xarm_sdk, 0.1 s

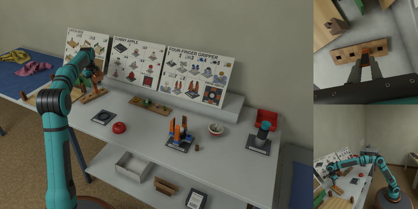R -77 843 97, 0 0 -100, 61 79 0, 21. Base. Camera 563 -353 891, -13 78 -61, 99 15 -3
arm.set_servo_cartesian([-76.7, 842.6, 97.5, -179.9, 0.1, 142.6])
arm.set_gripper_position(164)
base.move(0.0, 0.0, 0.0)

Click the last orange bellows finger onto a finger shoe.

arm.set_servo_cartesian([-76.3, 842.1, 112.1, -180.0, 0.1, 142.6])
arm.set_gripper_position(2)
